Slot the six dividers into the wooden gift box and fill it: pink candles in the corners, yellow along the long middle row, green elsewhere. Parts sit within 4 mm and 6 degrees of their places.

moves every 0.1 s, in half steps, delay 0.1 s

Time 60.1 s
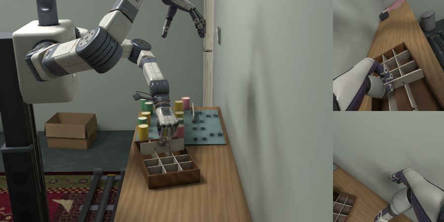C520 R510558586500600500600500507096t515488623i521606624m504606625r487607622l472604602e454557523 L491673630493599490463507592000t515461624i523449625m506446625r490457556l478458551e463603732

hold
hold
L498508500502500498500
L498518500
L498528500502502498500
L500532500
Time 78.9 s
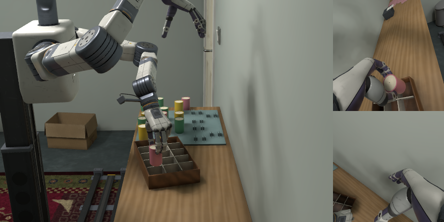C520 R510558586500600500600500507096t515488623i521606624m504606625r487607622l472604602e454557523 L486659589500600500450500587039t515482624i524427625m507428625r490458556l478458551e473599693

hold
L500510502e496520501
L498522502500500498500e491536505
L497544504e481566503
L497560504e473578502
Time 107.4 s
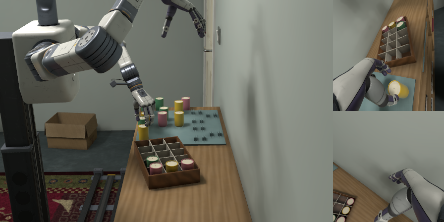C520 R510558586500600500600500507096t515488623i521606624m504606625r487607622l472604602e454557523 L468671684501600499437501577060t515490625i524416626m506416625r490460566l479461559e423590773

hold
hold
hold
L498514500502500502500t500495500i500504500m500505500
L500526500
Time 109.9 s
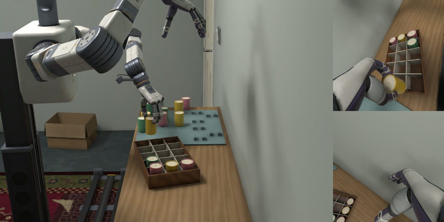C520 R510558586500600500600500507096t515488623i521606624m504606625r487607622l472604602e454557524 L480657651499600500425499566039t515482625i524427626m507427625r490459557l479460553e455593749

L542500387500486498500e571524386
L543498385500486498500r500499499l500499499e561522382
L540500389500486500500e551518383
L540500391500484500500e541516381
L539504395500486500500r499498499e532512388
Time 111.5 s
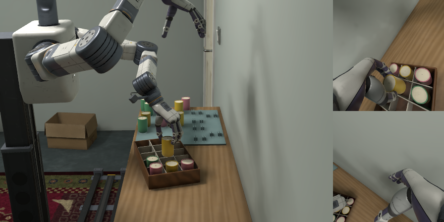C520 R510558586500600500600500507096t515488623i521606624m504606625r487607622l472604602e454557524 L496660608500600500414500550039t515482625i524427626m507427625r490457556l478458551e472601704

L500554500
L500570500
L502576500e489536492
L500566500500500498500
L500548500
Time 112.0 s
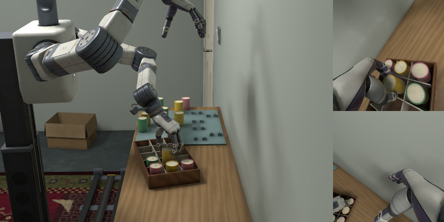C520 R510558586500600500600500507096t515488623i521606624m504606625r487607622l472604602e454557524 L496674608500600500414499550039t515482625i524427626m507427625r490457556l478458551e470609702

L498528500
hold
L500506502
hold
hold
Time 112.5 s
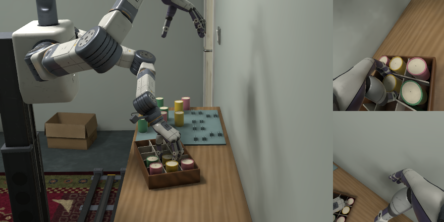C520 R510558586500600500600500507096t515488623i521606624m504606625r487607622l472604602e454557524 L496678608501600500414501551039t515482625i524427626m507427625r490457556l478458551e469611702

Lt500493499i500504499m500504499
Lt500499500i500499500m500501500
Lt500502500i500498500m500498500
L500504502t500504500i500496500m500496500
L500490502t500510500i500488500m500489500r500501502l500501501
L499472506i499486500m500490500r501504504l500501503
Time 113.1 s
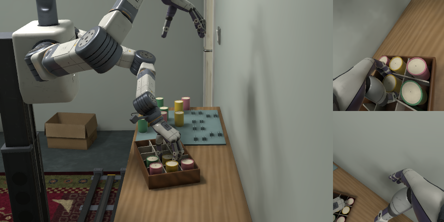C520 R510558586500600500600500507096t515488623i521606624m504606625r487607622l472604602e454557523 L496678608501600500414501551045t515485625i524426625m507424625r490457556l478458551e469611702

L495448521500510500500t500505500m500493500r500501505
L487436541500520500500i500498500r500501503l501502506
L482452564500532500500t500498500i500502500r500500506l501500503e501452583
L477476577500538502500l500500503e493454594
L474496585502542502500t500499500r500501505l500500502
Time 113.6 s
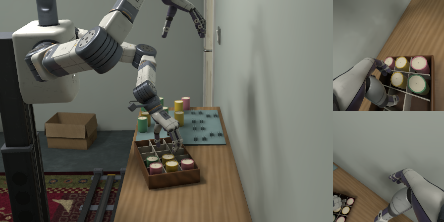C520 R510558586500600500600500507096t515488623i521606624m504606625r487607622l472604602e454557523 L494668616501600500422501562061t515491625i524415625m507416625r490460563l478460557e469602716

L474500585500542502500i500501500r500500502l500500502
L474500585500542500500
L474500585500542500500l501500501
L474500585502544502500e472444574
L475500583502542502500e473436565
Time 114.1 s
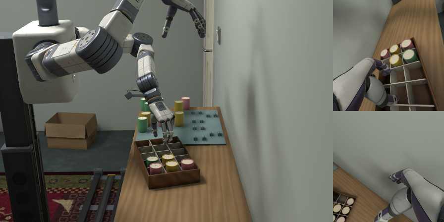C520 R510558586500600500600500507096t515488623i521606624m504606625r487607622l472604602e454557523 L488667636501600500447500585060t515490625i523416625m507416625r490460566l479460559e463593737

L477500583500542502500e472432558
L472502585500542502500e472434550
L474500585500542502500
L476500585500542500500
L477500583500542500500
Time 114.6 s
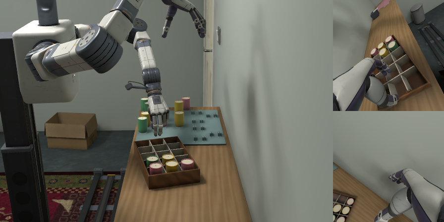C520 R510558586500600500600500507096t515488623i521606624m504606625r487607622l472604602e454557523 L482667656500600500478500598059t515490625i524416625m507416625r490460566l479460559e456579749

L475500583502542500500
L473500583502544502500
L474500585500544502500
L474500585500544502500
L475502583500544500500e454506537
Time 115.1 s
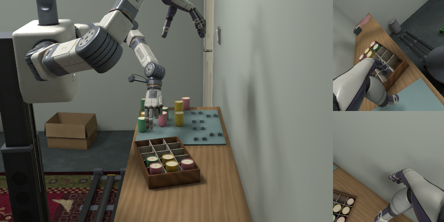C520 R510558586500600500600500507096t515488623i521606624m504606625r487607622l472604602e454557523 L476667675500600500512500599059t515490625i524416625m507416625r490460566l479460559e442584763

L475502583500544500500
L477502581500542500500
L477504581502540500500
L475506579502540500500
L475512577502540500500e478500513
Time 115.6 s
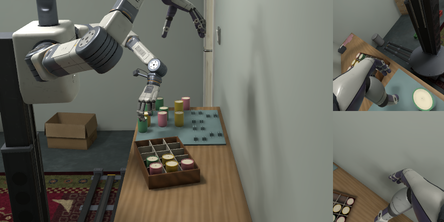C520 R510558586500600500600500507096t515488623i521606624m504606625r487607622l472604602e454557524 L470668694501600500544500590059t515490625i524416625m507416625r490460566l479460559e433585769

L478512571502536502500e484494510
L485516558502528500500
L489514541502520500500
L495510521500512500500
hold
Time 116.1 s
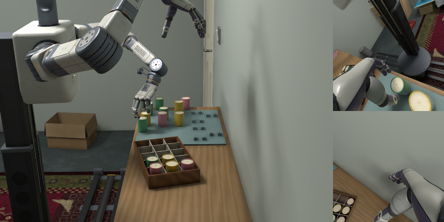C520 R510558586500600500600500507096t515488623i521606624m504606625r487607622l472604602e454557524 L466671708500600500564500576059t515490625i524416625m507416625r490460566l479460559e430585771

hold
hold
L500512500502500500500t500496500i500505500m500505500
L498524500
L498534500t500496500i500505500m500505500
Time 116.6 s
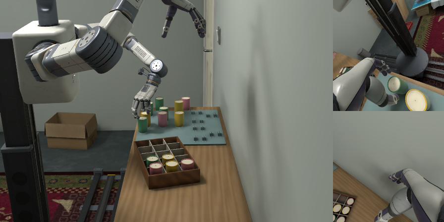C520 R510558586500600500600500507096t515488623i521606624m504606625r487607622l472604602e454557524 L465673709500600500565500576054t515488625i523420625m507419625r490460566l479460559e431586770

L500532498t500496500i500505500m500505500
L500522498t500496500i500505500m500505500
Lt500496500i500505500m500505500
Lt500496500i500505500m500505500
Lt500496500i500505500m500505500
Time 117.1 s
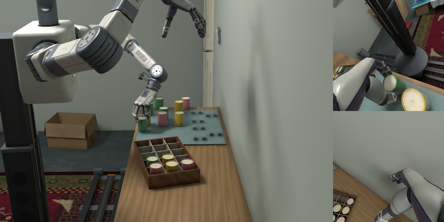C520 R510558586500600500600500507096t515488623i521606624m504606625r487607622l472604602e454557524 L465677708500600500565500576042t515483625i524427626m507427626r490460566l479460559e432588769

Lt500500499i500501500m500502500
Lt500495499i500502499
Lt501489498i500504499m500503498r500500497l500500498
L500498500t501485498i499506499m500505498
L500482500m500506498r500500497l501500497
L500460498i499508499r500500497
L502428486m499507498r500500497l501499498
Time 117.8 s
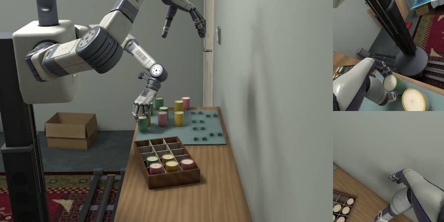C520 R510558586500600500600500507096t515488623i521606624m504606625r487607622l472604602e454557524 L465674708500600501565500576040t515481624i524427626m507427625r490460562l479460556e431587770

L505406468r500500497l500500498e500464502
L508410436500502500500r500500497l500500498e527466486
L513432405e553472470
L515466381500504502500r500499497l500499498e577490452
L520484374e587498437
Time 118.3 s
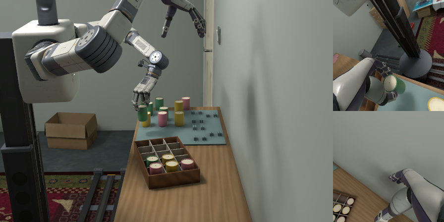C520 R510558586500600500600500507096t515488623i521606624m504606625r487607622l472604602e454557524 L467657693500600501566499575039t515482624i524427626m506428625r490460559l479460553e438581766

L519498371500504500500e591502425
L519500369t500487498r499499499l500499498e589508415
L517500369498502500500e583506410
L517498369498502500500
L519500371498504500500r500499499
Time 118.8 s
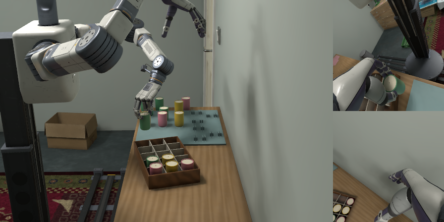C520 R510558586500600500600500507096t515488623i521606624m504606625r487607622l472604602e454557524 L472657662499600501568500573039t515482624i524427626m506428625r490458557l478458551e459582746

L519500371e564510393
L519500371500504500500
L516502375
L516502377e538514389
L516504387498502498500e529510393
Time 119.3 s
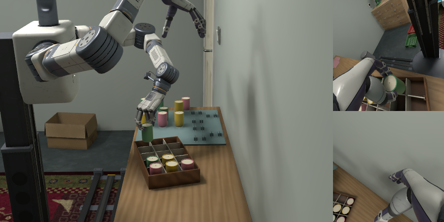C520 R510558586500600500600500507096t515488623i521606624m504606625r487607622l472604602e454557524 L476658632499600501570500571039t515482624i524427626m506428625r490458556l478458551e471585720

L513506409
L508508436
L505504468
hold
hold
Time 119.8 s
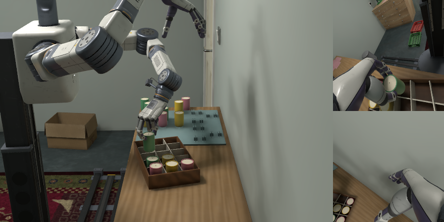C520 R510558586500600500600500507096t515488623i521606624m504606625r487607622l472604602e454557524 L478659618500600501571500571039t515482624i524427626m506428625r490458556l478458551e474587707

hold
hold
L500510498502502502500
L500522498
L500544498504502503500
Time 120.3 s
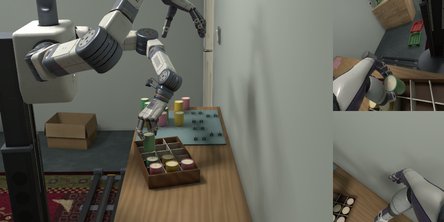C520 R510558586500600500600500507096t515488623i521606624m504606625r487607622l472604602e454557524 L478661618499600501571500570039t515482624i524427626m506428625r490458556l478458551e474588706

L500560498504500503500e497534483
L500572498e495542481
L500572498e495540481
L500556500e493534491
L500538500e495524493
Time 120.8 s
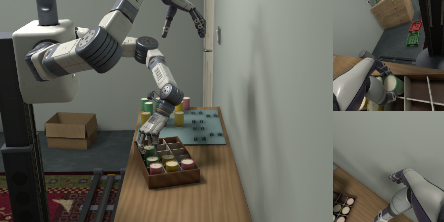C520 R510558586500600500600500507096t515488623i521606624m504606625r487607622l472604602e454557523 L478676618498600503571500570039t515482624i524427626m506428625r490458556l478458551e473597702

L500518502t502487498m501506499r500499500e498510498
L498506500
hold
hold
L500502500
Lt501493499i499504499m500503499
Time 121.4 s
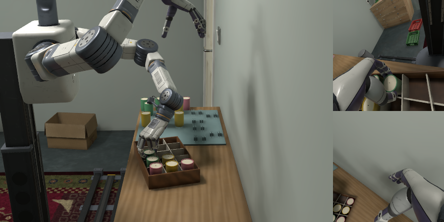C520 R510558586500600500600500507096t515488623i521606624m504606625r487607622l472604602e454557524 L478678618498600503571499570039t515482624i524428626m507428625r490457556l478458551e473598701

L500502500500502500500t499500500i500501500m500501500
Lt500502500i500498500m500498500
L500502500500500500500t500504500i500495500m500495500
L500494502t500509500i500487500m500488500r500501502l500501501
L500478502t500509500i500490500r500500504l501503503
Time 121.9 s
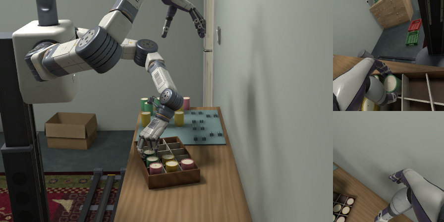C520 R510558586500600500600500507096t515488623i521606624m504606625r487607622l472604602e454557524 L478678618498600503571499570046t515485624i524424626m507425625r490457556l478458551e473599701

L502456514t500504500r500501504l501502505
L504442537r500502507l500501504
L507448570500502500500l500500502e497458570
L510470599t500499500r500501504l500499503e488470589
L511490619500502500500r500500502e481482596
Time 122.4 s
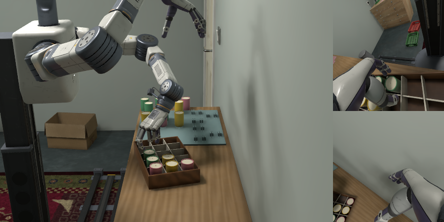C520 R510558586500600500600500507096t515488623i521606624m504606625r487607622l472604602e454557523 L479668626498600503572499570060t515491624i524416626m507416625r490460564l478461556e472591713

L512500626498502500500l500500503e472492601
L512500626498504500500r500500501e466490598
L513500624e463492589
L511500621e460492583
L511500623500502500500e457492580
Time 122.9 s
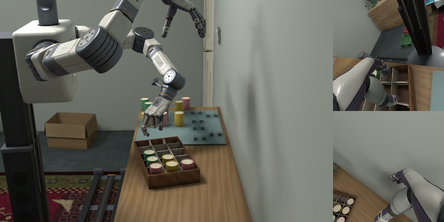C520 R510558586500600500600500507096t515488623i521606624m504606625r487607622l472604602e454557523 L482667655499600501573500568060t515491624i524416626m507416625r490460566l478461559e464589736

L511500623500504500500e456488574
L513500624e455490568
L513500624500504500500e456492560
L513502624e455494556
L513502624e453496551
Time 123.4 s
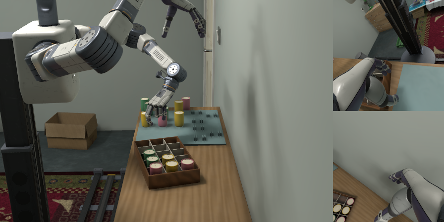C520 R510558586500600500600500507096t515488623i521606624m504606625r487607622l472604602e454557524 L484667684499600500575500566060t515491624i524416626m507416625r490460566l478461559e453587752

L511500623502502500500e456496546
L510500625500504500500e457494542
L513500624e462494534
L513502624500504500500e469496527
L511504621e474502522
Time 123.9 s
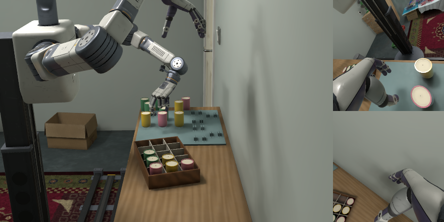C520 R510558586500600500600500507096t515488623i521606624m504606625r487607622l472604602e454557523 L487667713500600500576500565060t515491624i524416626m507416625r490460566l478461559e444586761

L512506617e479504517
L513510611500502500500e482506511
L509516595e491508505
L505518570e500510500
L504514541e500502498
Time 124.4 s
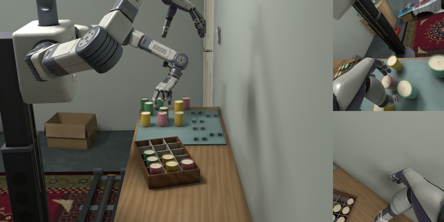C520 R510558586500600500600500507096t515488623i521606624m504606625r487607622l472604602e454557524 L489670739499600499577501564060t515491624i524416626m507416625r490460566l478461559e440588764

L503508519502502498500e502502498
hold
hold
L500500498500500500500
Lt500495500i500504500m500505500
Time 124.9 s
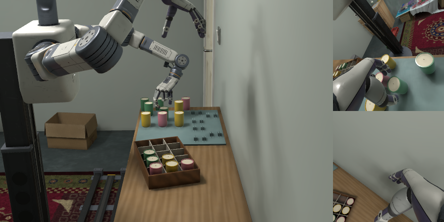C520 R510558586500600500600500507096t515488623i521606624m504606625r487607622l472604602e454557523 L490671742500600500578500563060t515491624i524416626m507416625r490460566l478461559e440588764

L500512498
L500524500t500495500i500504500m500505500
L498532500t500496500i500505500m500505500
L500530500t500496500i500505500m500505500
L498520498t500496500i500505500m500505500
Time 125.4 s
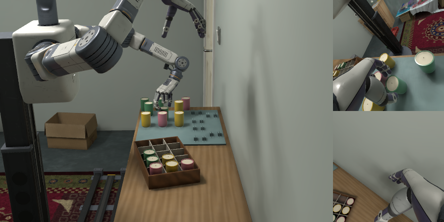C520 R510558586500600500600500507096t515488623i521606624m504606625r487607622l472604602e454557523 L490675742500600500578500563048t515485624i524421626m507422625r490460566l478461559e441591762

L500510498t500496500i500506500m500505500
L500502500t500496500i500506500m500505500
Lt500499500i500501500m500501500
Lt500494499i499502499m499502499r500500499
L502498502500498500500t501489498i499504498m499504498r500500497l501500498
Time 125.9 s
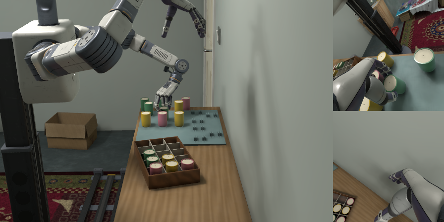C520 R510558586500600500600500507096t515488623i521606624m504606625r487607622l472604602e454557523 L490677742500600500578500563042t515483625i524426626m507427626r490460566l478461559e442591762

L500486500t501486497i499507498m500506498
L500466500t501488498r500500497l501499497
L500432500t501487498i500508499m500506498r500500497e490466515
L501404496l500500498e485454518
L503394480r500500497l500500498e483448516
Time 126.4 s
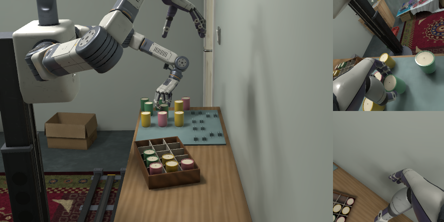C520 R510558586500600500600500507096t515488623i521606624m504606625r487607622l472604602e454557524 L490669742500600500577500564040t515481624i524426625m506427625r490460562l479460556e439586765

L505406458500498500500
L512440425500494502500m500506499r500500497l500499498
L516474397500492502500
L521496382500490502500r500499498l500499498e541500470
L520500378500490500500e540498468
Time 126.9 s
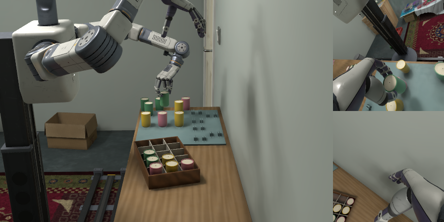C520 R510558586500600500600500507096t515488623i521606624m504606625r487607622l472604602e454557524 L492654727500600500575500566039t515481624i524427625m506427625r490460558l479459553e442581763

L520498378500490500500e547498461
L520498378498490500500r499499499l500499499e545502459
L519500380498490500500e546504455
L519500380498490498500e546504453
L520498378500490500500r500499499e545504446
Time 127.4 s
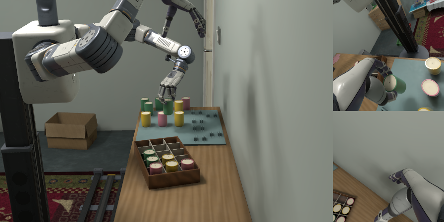C520 R510558586500600500600500507096t515488623i521606624m504606625r487607622l472604602e454557524 L497654699500600500569500572039t515481624i524427625m506427625r490458557l478458551e453581753

L519498380500492500500e548506439
L520498378500490500500e549504433
L519500380498490498500e545508432
L517500379498490498500e544508428
L519496380498492500500e541504421
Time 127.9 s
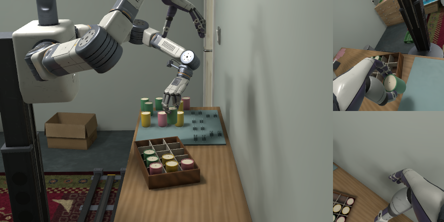C520 R510558586500600500600500507096t515488623i521606624m504606625r487607622l472604602e454557524 L501654670500600500563500577039t515481624i524427625m506427625r490458556l478458551e464583737

L519500380500490500500e540508415
L519500380500490500500e534504412
L519500380500490498500e531510410
L519496380498490498500e527504405
L520498378498490498500e525510397
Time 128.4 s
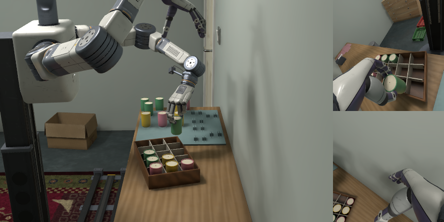C520 R510558586500600500600500507096t515488623i521606624m504606625r487607622l472604602e454557523 L506654642500600501557500582039t515481624i524427625m506427625r490458556l478458551e472585716

L519500380498490500500e517508395
L519504382500492500500e510522388
L517510391500492498500e503534395
L511518421500494498500e494544426
L505526454e493542452
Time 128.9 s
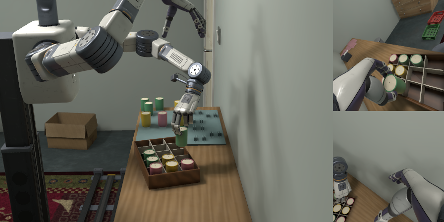C520 R510558586500600500600500507096t515488623i521606624m504606625r487607622l472604602e454557524 L510655615499600500551500586039t515481624i524427625m506427625r490458556l478458551e474590692

L505520485
L502510498
hold
hold
hold
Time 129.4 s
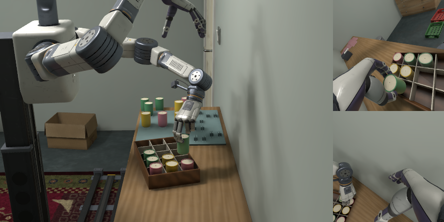C520 R510558586500600500600500507096t515488623i521606624m504606625r487607622l472604602e454557524 L511659611500600500551500586039t515481624i524427625m506427625r490458556l478458551e473594689

L500510500
L500522500e494524497
L500544500e489544490
L500562498498498500500e490544484
L502574498e488544476
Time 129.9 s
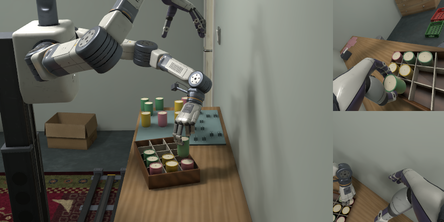C520 R510558586500600500600500507096t515488623i521606624m504606625r487607622l472604602e454557523 L511664611500600500551500586039t515481624i524427625m506427625r490458556l478458551e472600687

L502572498e486540475
L500558500e487532478
L500540500
L500520500
hold
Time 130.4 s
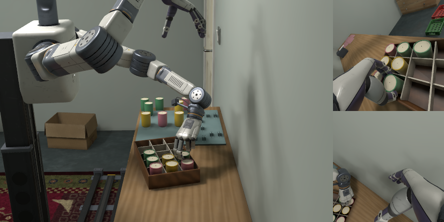C520 R510558586500600500600500507096t515488623i521606624m504606625r487607622l472604602e454557523 L511678611500600499550500587039t515481624i524427625m507427625r490458556l478458551e469606683

hold
hold
Lt500490499i498505500m500504499
Lt500497500i499502500m500501500
Lt500501500i500499500m500499500
L502500500t500503500i501497500m500497500
